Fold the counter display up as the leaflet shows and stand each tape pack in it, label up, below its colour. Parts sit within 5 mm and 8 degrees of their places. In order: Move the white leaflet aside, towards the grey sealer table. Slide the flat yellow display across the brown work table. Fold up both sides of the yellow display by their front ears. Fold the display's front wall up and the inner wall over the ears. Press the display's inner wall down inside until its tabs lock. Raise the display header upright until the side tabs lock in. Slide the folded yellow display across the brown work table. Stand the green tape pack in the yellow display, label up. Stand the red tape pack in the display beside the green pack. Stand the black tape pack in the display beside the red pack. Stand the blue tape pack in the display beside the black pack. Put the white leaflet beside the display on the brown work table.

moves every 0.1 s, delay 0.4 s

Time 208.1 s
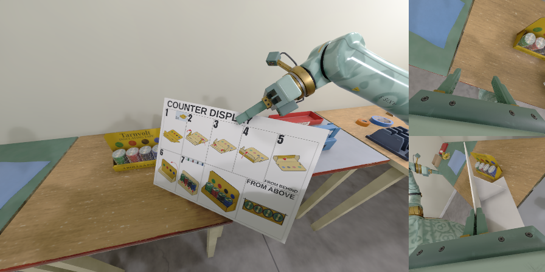C540 R519553325422562493533549581003e616545288 L372573290490594532595500530070e363553209

R452505499500486501500e435521519
R453506503500489501500e437514513
R454506507499491501500e438510507
R454506510499494501500e438507502
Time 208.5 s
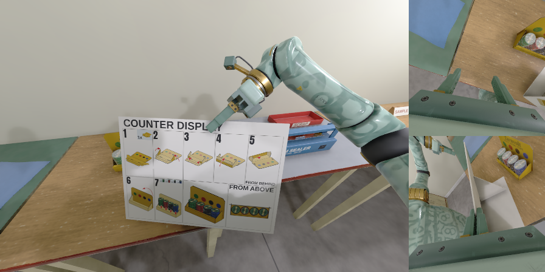C540 R500555319428562469506549587003e594555303 L372573289490594532595500530070e363553208

R454506512499496501500e440503497
R455507515e443495494
R457508516500500500500
R468513512500500500500
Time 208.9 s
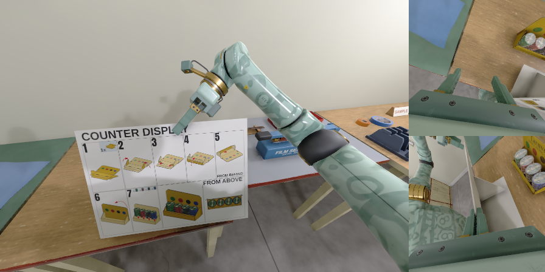C540 R479558321435562456489549586003e565561309 L372573290490594532595500530070e363553208

R481517508
R492515505
R499510502
hold
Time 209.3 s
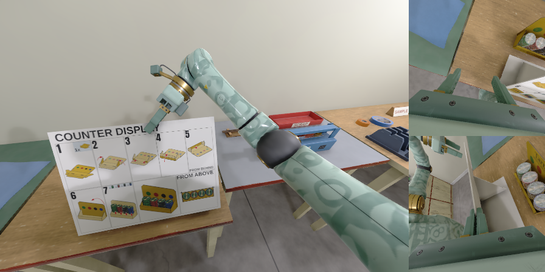C540 R458562327437561453484550585003e540559307 L372573290490594532595500530070e363553208

hold
R501500500
hold
R501500500500500500540
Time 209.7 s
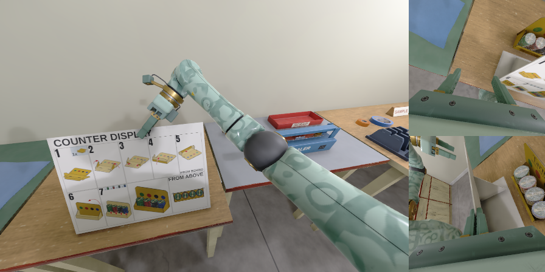C540 R453568329437561453484550585003e534559305 L372573290490594532595500530070e363553208

R500499500500500500540
R502497500500500500530
R513491506
R525485512
R534482513
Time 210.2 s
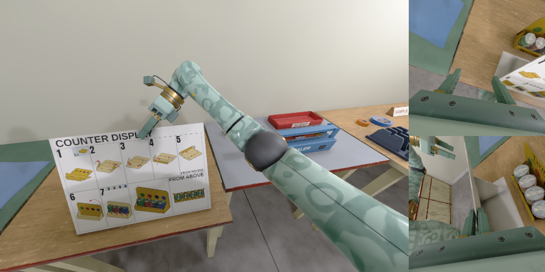C540 R453569329437561452484550585024e534560305 L372573290490594532595500530070e363553208

R538481509e523498507
R540482500e529505506
R541484491500500500503
R541486487
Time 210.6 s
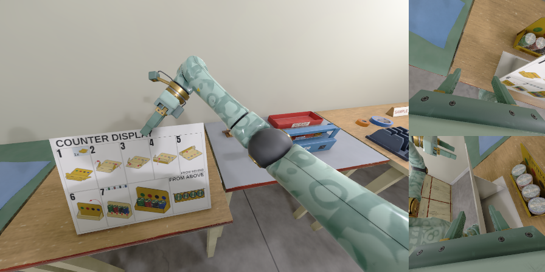C540 R458565332437561452485550585054e537557307 L372573290490594532595500530070e363553208

R537488487
R522493492
R507497497
hold
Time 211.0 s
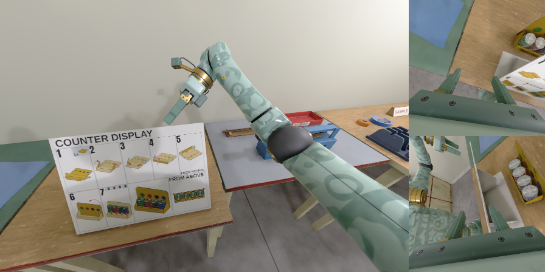C540 R474558333436561453485550585054e551559309 L372573289490594532595500530070e363553208

hold
hold
hold
hold
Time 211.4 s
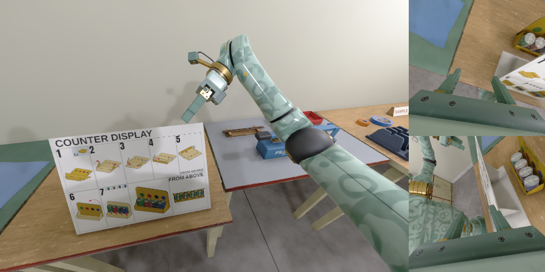C540 R486554330436561453485549586057e560560310 L372573290490594532595500530070e363553208

R518495495500506497515
R536490490500512493529
R544488487499514492500
R543487487499514492515
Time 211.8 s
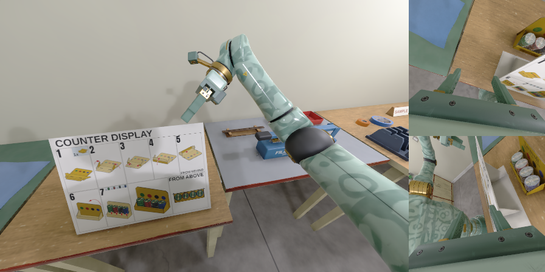C540 R486554330437561453485550585057e560560310 L372573290490594532595500530070e363553208

R540488488499513492500
R537489489499512493500
R524493493500508496500
hold
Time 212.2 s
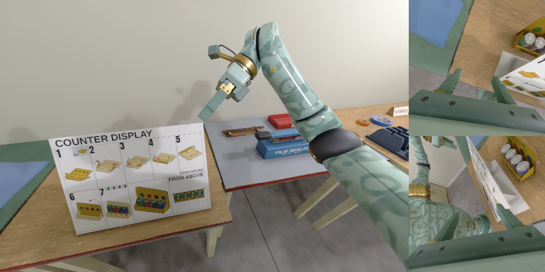C540 R500550326435567464504551586099e574560308 L372573290490594532595500530070e363553208

hold
hold
hold
hold
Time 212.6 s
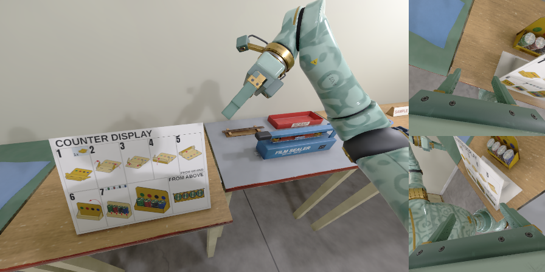C540 R513546322436572473521550584101e590555304 L372573290490594532595500530070e363553209

hold
hold
hold
hold
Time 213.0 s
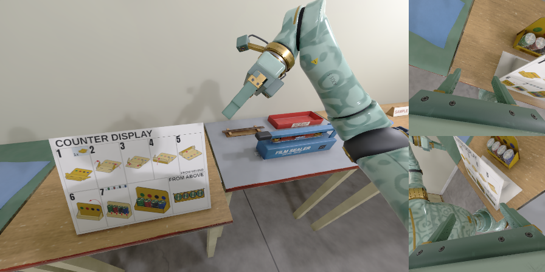C540 R513546322436572473521550584101e590555304 L372573290490594532595500530070e363553208

hold
hold
hold
hold
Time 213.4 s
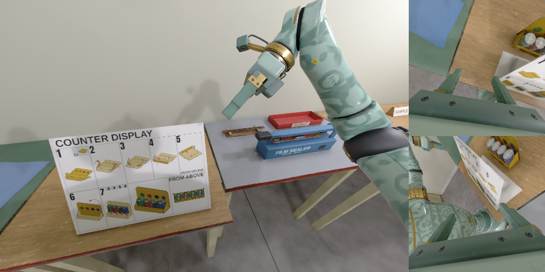C540 R513546322436572473521550584101e590555304 L372573290490594532595500530070e363553208

hold
hold
hold
hold
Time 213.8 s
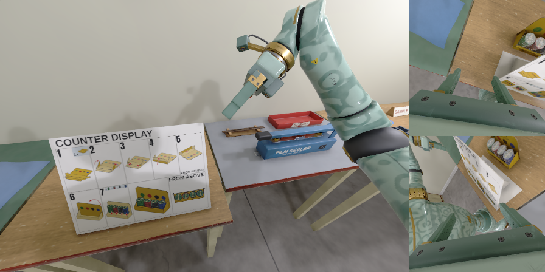C540 R513546322436572473521550584101e590555304 L372573290490594532595500530070e363553208

done
